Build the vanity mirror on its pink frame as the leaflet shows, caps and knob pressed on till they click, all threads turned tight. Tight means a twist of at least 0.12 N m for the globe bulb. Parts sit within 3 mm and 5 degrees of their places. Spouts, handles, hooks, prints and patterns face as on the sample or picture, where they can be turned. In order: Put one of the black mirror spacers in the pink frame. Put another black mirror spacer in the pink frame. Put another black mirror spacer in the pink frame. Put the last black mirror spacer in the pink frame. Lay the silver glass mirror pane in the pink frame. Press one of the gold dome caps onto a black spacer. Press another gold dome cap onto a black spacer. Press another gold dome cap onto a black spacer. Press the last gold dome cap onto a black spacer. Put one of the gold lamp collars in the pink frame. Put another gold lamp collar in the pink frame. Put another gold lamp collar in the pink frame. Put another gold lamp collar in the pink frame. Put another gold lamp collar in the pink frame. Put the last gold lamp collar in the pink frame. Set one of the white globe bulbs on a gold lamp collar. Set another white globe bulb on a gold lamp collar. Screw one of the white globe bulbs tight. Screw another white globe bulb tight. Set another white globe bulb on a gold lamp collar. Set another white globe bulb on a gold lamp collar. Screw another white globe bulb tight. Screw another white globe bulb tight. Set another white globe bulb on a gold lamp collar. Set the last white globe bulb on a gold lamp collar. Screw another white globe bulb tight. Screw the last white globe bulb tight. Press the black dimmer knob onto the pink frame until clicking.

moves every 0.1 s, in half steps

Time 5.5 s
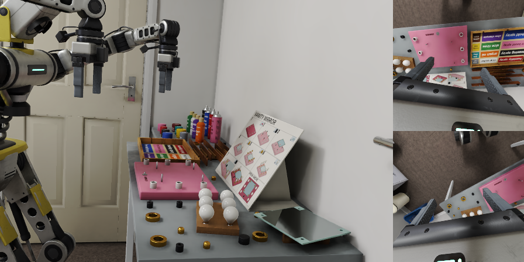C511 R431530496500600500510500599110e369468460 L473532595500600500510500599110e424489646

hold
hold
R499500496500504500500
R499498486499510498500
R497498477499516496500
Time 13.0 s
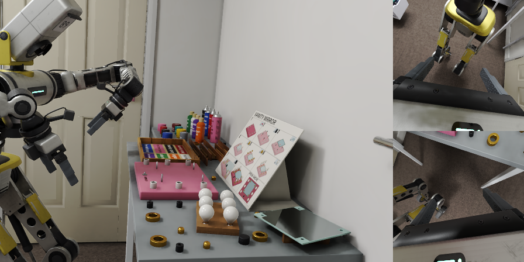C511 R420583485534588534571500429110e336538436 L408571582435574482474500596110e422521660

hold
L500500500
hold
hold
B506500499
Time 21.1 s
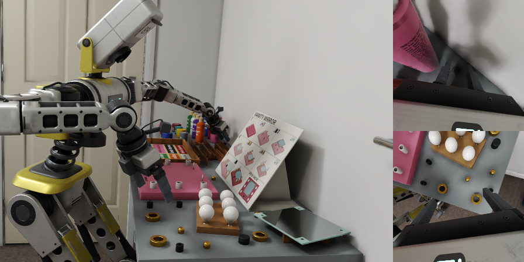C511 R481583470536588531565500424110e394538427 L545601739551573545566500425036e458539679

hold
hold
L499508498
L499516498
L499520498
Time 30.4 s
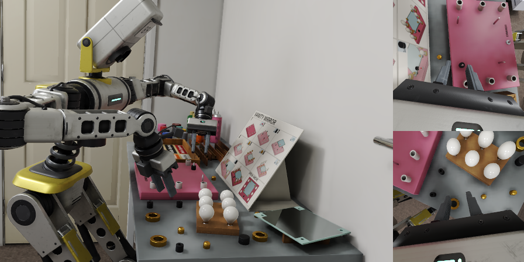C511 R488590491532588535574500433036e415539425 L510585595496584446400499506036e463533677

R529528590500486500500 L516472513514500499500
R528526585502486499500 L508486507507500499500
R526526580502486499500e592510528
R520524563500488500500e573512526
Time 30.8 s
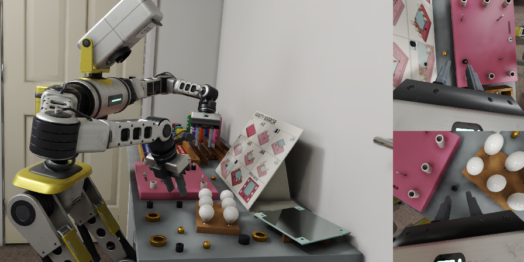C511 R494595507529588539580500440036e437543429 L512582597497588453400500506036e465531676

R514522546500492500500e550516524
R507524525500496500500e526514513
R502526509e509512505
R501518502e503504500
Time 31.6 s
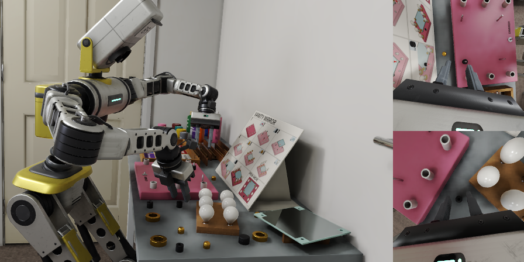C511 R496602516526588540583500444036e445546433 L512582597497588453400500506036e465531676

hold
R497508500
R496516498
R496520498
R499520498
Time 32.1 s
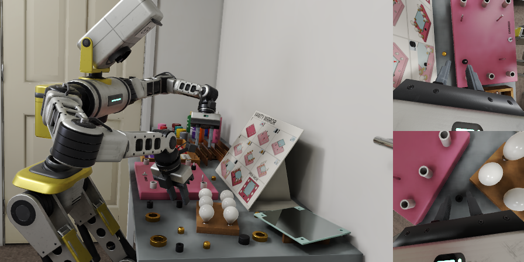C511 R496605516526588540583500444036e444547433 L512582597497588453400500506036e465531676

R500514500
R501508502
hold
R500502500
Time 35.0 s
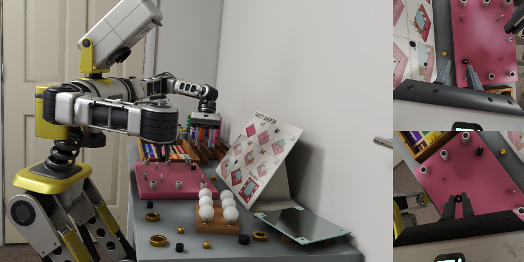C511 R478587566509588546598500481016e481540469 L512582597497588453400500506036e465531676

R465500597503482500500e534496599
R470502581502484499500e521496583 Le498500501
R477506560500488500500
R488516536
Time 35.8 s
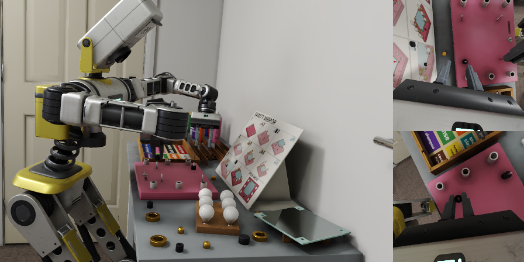C511 R471592586503588548600500494016e487543490 L512582597497588453400500506036e465531676

R502502499
hold
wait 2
R499504498
R499508496
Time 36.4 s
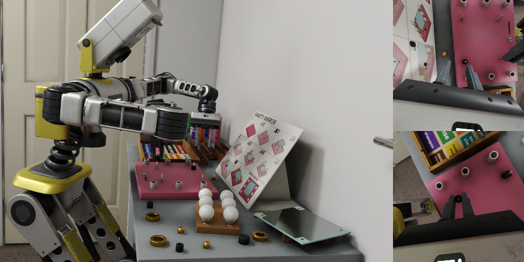C511 R471592586503588548600500494016e487543490 L512582597497588452400500506036e465531676

R499510496
R499512498
R498518501
R500524500
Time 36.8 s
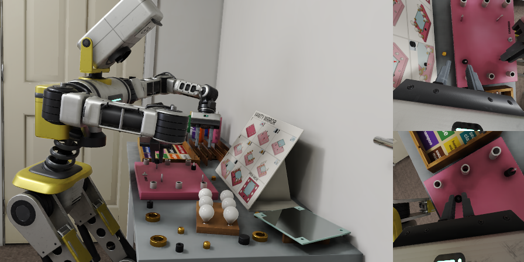C511 R471596586503588548600500494016e486545489 L512582597497588452400500506036e465531676

R500526500
R500524500
R500518500
R500510500
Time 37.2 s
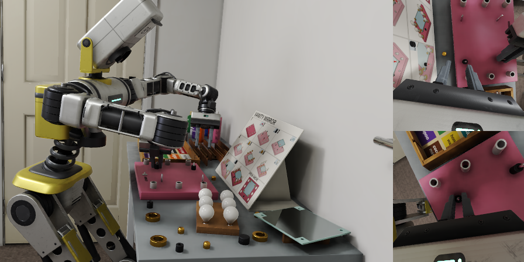C511 R471600586503588548600500494016e486548489 L512582597497588452400500506036e465531676

hold
R500502500
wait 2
R500502500500500500520
hold
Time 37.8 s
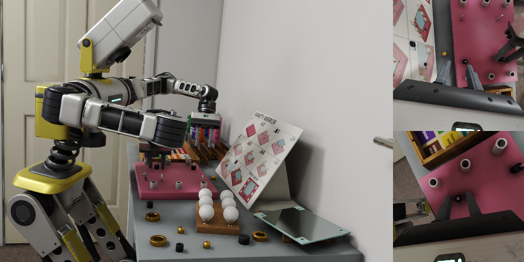C511 R471601586503588548600500494035e486548489 L512582597497588453400500506036e465531676

hold
hold
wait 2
R500480500
R500460497
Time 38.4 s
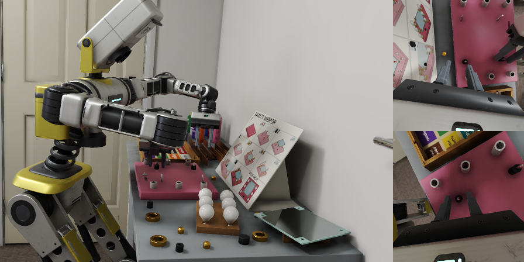C511 R471599586503588548600500494036e486547489 L512582597497588453400500506036e465531676

R503446487
R506442475
R510452456
R514470437
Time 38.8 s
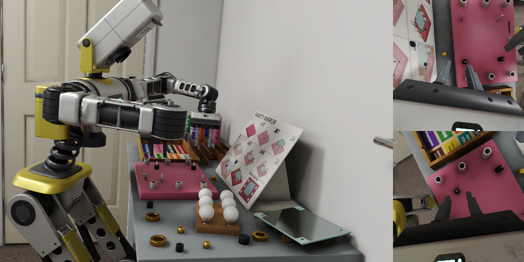C511 R473587578503588548600500494036e485541483 L512582597497588452400500506036e465531676

R519484418
R520492404 L497500497
R520496397e449494395 L492502481500504500500
R521496396 L484504461500506500500
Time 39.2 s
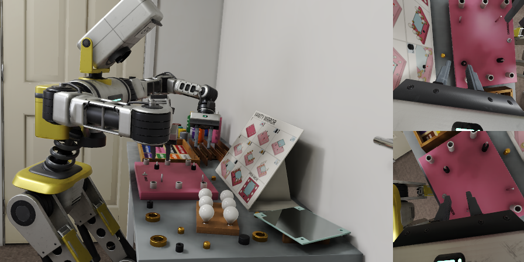C511 R477585557503588548600500494036e477540462 L511582594496588452400500508036e465531675

R521496396 L473504435500510500500
R521496396 L464506414500514500500
R523496394498500501500 L459508402500516500500e568470450
R523496394 L458508400500516500500e570466441
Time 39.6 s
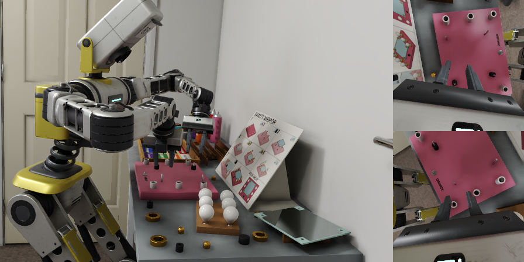C511 R481584534503588548600500494036e459540441 L502583575491588453402500518036e477526668

R522496397 L458506400500516500500e571470432
R522496397 L458508400500516500500e571478422
R523496394 L458508400498516501500e566478413
R521496396 L458506400497516500500e560480405
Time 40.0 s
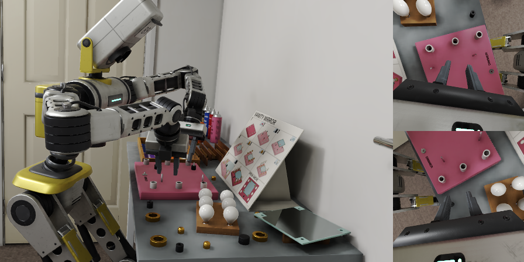C511 R485583514503588548600500494036e440540430 L494585556486588455404499529036e492521651

R521494396 L460506399499514498500e555486399
R522494397 L460508399500514500500e547488393
R520496407 L458508400498516501500e537494390
R517498419 L458506400498516501500e529498389
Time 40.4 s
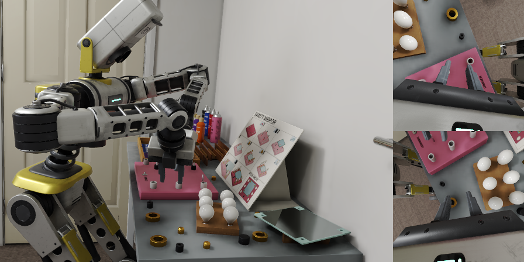C511 R489582493503588548600500494036e428540426 L485587534481588457408499540036e502518627

R512498442 L461506403499516498500e520502391
R508500462 L463510409499514498500e511508399
R506500482 L470518424500512500500e505514414
L475528440498510501500
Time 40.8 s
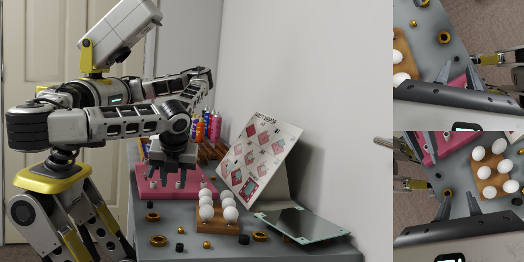C511 R491582483503588548600500494036e425540426 L477589515476588459413499549036e505520605

R500498500 L484542461497510500500
R498500501 L491554479499510498500
L497548490500506500500
L500538497
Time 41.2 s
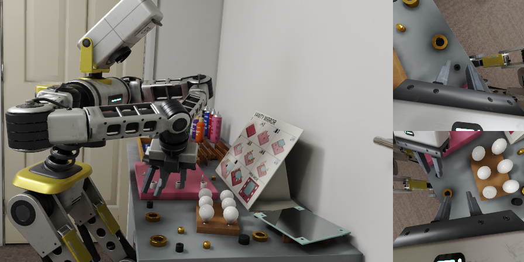C511 R491582483503588548600500494036e425539426 L474600509473588460416500555036e505527597

L501522502500502500500
L498512501
hold
hold
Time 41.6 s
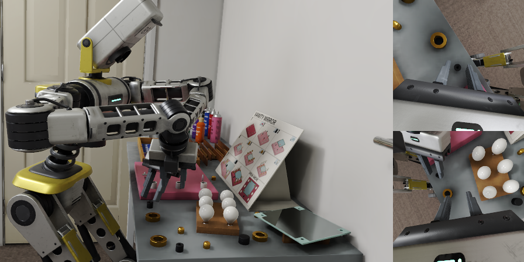C511 R491582483503588548600500494036e425539426 L474602509473588461417500556036e505529596

hold
L500506500
L500514500
L500520500
L500518500
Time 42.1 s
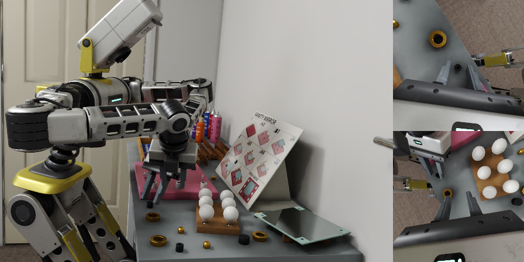C511 R491582483503588548600500494036e425539426 L474604509473588461417500556036e505530596

L500514500
L500510500
hold
hold
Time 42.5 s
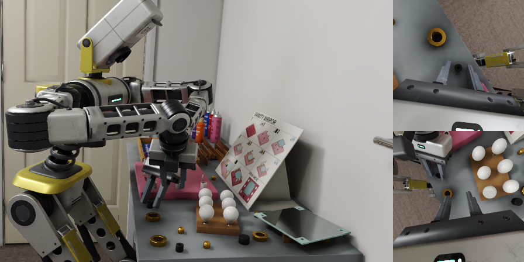C511 R491582483503588548600500494036e425539426 L474607509473588461417500556036e505531595

hold
L500500500500500500476
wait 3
L500500500500500500494
hold
hold
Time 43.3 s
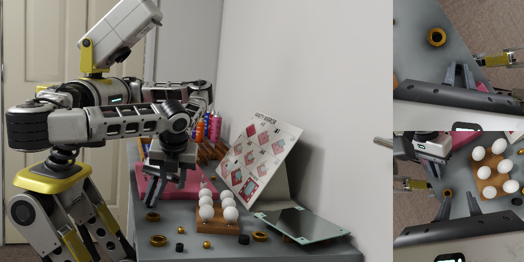C511 R491582483503588548600500494036e425539426 L474607509473588461417500556016e505531595

L500480500
L500458500
L501436507
L501426517
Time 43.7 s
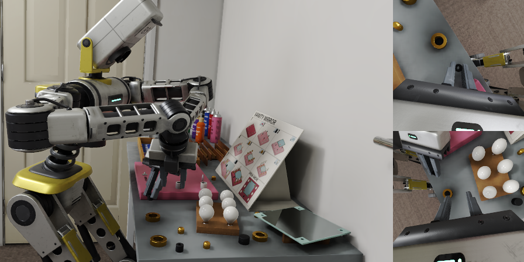C511 R491582483503588548600500494036e425539426 L474599509473588460417500556016e505527597

L505432537e496454547
L506446559e497464567
L508466583
L509486598
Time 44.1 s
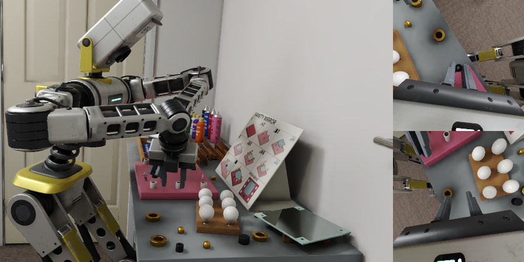C511 R491582483503588548600500494036e425539426 L475587522473588460417500556016e505520612

L512498604
L512502601
L508506586
L504510566e476506566
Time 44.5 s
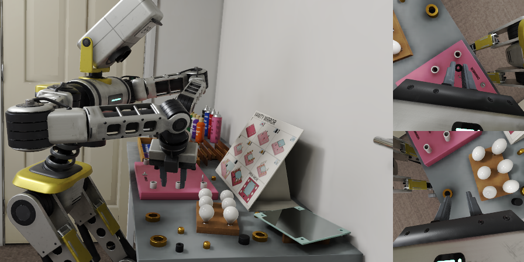C511 R491582483503588548600500494036e425539426 L478587541473588460417500555016e501522634

L503518539
L503524516
L501522504
L501512502
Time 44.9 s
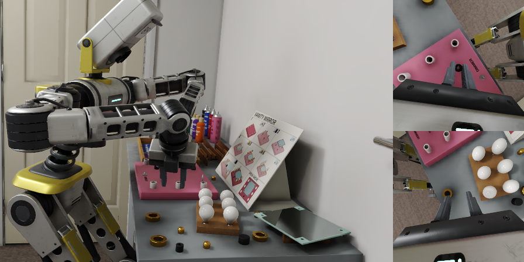C511 R491582483503588548600500494036e425540426 L478591548473588460417500556016e499523639

L502506499
hold
hold
hold
L500502500
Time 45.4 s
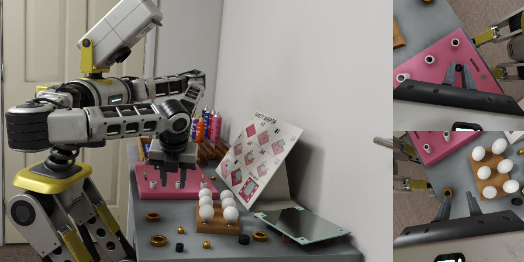C511 R491582483503588548600500494036e425540426 L478592548473588461417500556016e499524639

L500506500
L500510500
L500512500
L500518500
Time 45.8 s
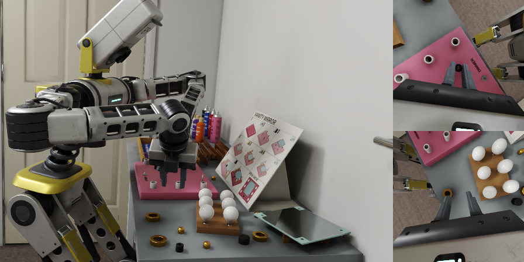C511 R491582483503588548600500494036e425540426 L478593548473588461417500556016e500525638

L500524500
L500526500
L500524500
L500518500
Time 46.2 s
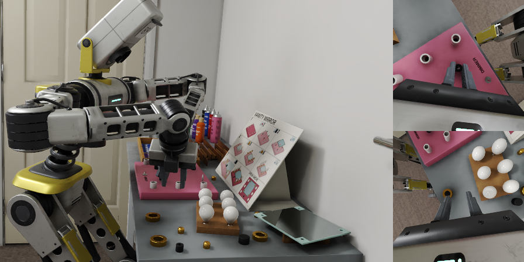C511 R491582483503588548600500494036e425540426 L478599548473588461417500556016e501528637

L500510500
L500504500
hold
hold
L500500500500500500520
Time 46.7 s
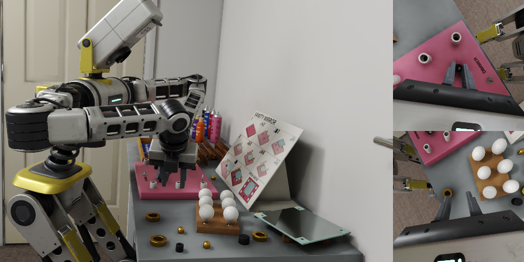C511 R491582483503588548600500494036e425540426 L478600548473588460417500556016e501528637

hold
hold
hold
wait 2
R505508483500506500500 L501482502
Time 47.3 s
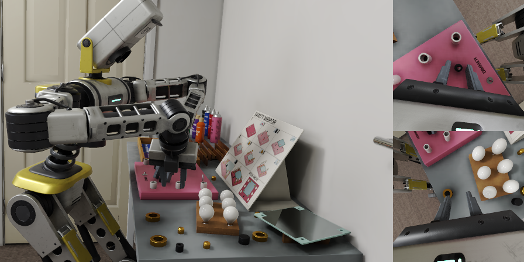C511 R491582483503588548600500493036e425540426 L478600548473588461417500556036e501528637

R509516467500514500500 L504462505
R513526449500524500500 L507454515e484474525
R518532434500530500500 L514454533
R519536425500534500500 L524462555
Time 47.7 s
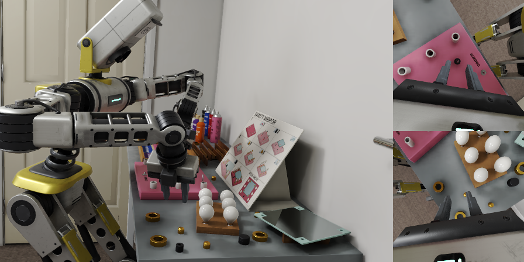C511 R495588471512588547597500475036e420540425 L481590553473588460417500556036e497524643

R518538424500534500500 L531472573
R519536425500534500500 L536474586
R519534428499532498500 L540474591
R516534441499528498500 L538476585
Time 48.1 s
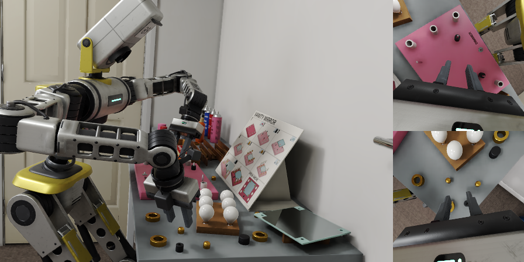C511 R498595457522588543589500454036e414541425 L488585569473588460417500556036e485526660

R510532456500522500500 L532480575e450508546
R506530475500514500500 L524486555e464500529
R502526490 L516492536
R502518499 L508496517
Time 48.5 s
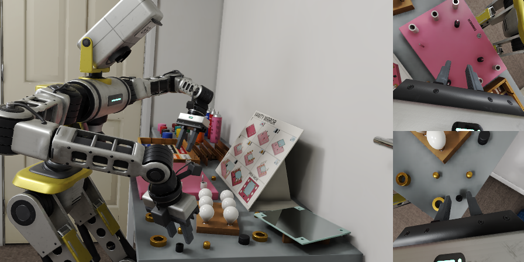C511 R499602450527588540583500445036e413541425 L494582582473588460417500556036e477528668

R501510502
hold
hold
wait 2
R498508501
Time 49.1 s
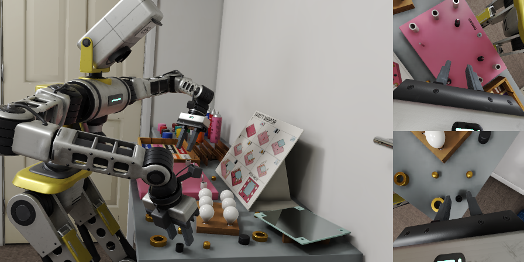C511 R499602450527588540583500445036e414542425 L494582582473588460417500556036e476528668

R497516500
R497520500
R500518500
R500514500
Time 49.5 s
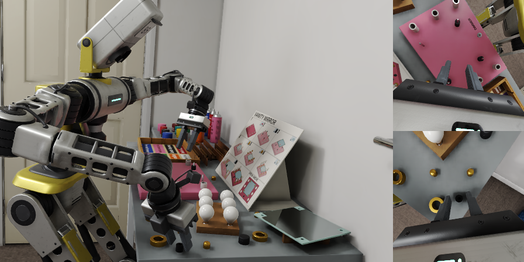C511 R499606451527588540583500445036e414542425 L494582582473588461417500556036e476528668

R500508500
R500504500
hold
hold
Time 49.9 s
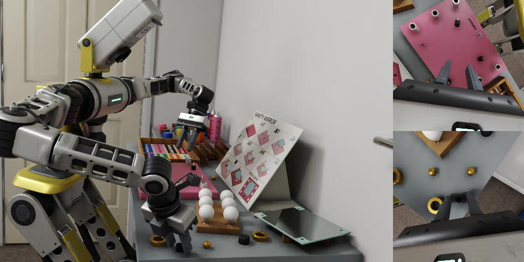C511 R499607451527588540583500445036e414542425 L494582582473588461417500556036e476528668

hold
R500500500500500500476
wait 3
R500500500500500500494
hold
hold
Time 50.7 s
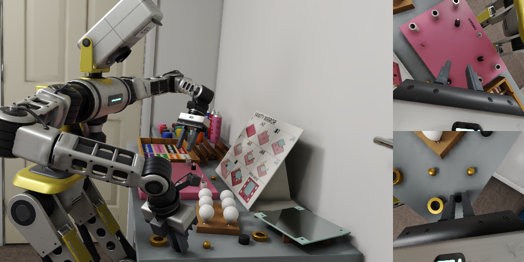C511 R499607451527588540583500445017e414542425 L494582582473588461417500556036e476528668

R500478500
R501456502
R502434509
R502424519
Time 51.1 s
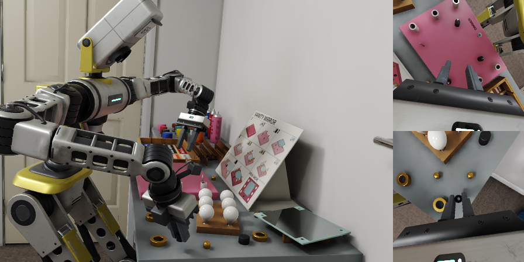C511 R499601451527588540583500445017e413541425 L494582582473588460417500556036e476528668

R505430537
R508444561
R511466584
R512482598e540498501
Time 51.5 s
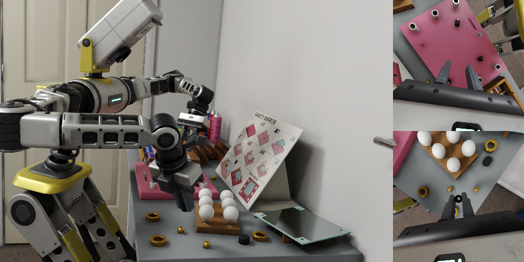C511 R501587463527588540583500445017e416540425 L494582582473588461417500556036e476528668

R513492605e547498504
R514494610500500500500e558502508
R512498611e570500513
R515496611e572502516
